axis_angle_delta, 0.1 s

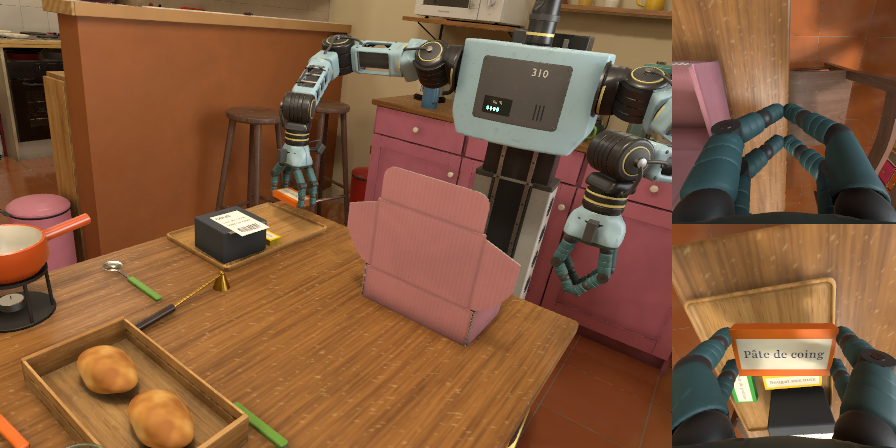R 374 -432 92, 0 0 -100, 22 97 0, 95, tips 19 -55 132, 19 56 133, -19 55 132, -19 -55 132. L 473 245 151, 0 0 -100, 9 100 0, 0, tips 19 6 131, 19 -7 131, -19 -7 131, -19 6 131. Base. Camera 1305 266 521, -79 -47 -39, -55 83 10

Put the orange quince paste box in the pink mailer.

right position: 1.3 5.4 2.3; rotation: 0.04 0.13 0.99 1.0; gripper: 8.0; thumb: 0.0 0.6 0.1; index: 0.0 -1.1 0.2; middle: 0.0 -1.1 0.2; ring: 0.0 1.2 0.2
left position: 0.0 0.0 0.0; rotation: -0.61 0.79 0.00 0.1; thumb: 0.0 -0.3 -0.1; index: 0.0 0.4 -0.2; middle: 0.0 0.4 -0.2; ring: 0.0 -0.5 -0.2
base: 0.0 0.0 0.0
